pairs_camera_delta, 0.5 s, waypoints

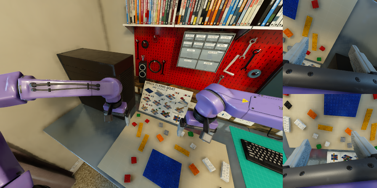R 219 179 417, 0 79 61, -98 -13 17, 94. L -119 141 499, 0 79 61, -98 -13 17, 94. Base. Head 12 38. Camera 717, 0 -79 -61

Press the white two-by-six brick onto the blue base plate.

R: position x=+3 y=+0 z=+0 rotation rx=+0.0 ry=-0.1 rz=+0.1 | L: position x=+3 y=+0 z=+0 rotation rx=+0.0 ry=-0.1 rz=+0.1 | base forward=+0 left=+0 turn_left=-11.0
